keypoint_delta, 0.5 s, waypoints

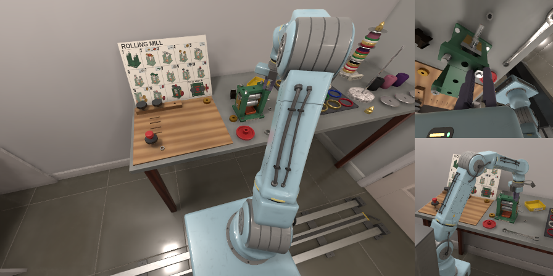R 271 398 605, 0 100 1, 85 0 -52, 16. Base. Camera 558, 0 78 63, 100 0 0

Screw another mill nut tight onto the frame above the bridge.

R500500500486500508512500491 B500500500
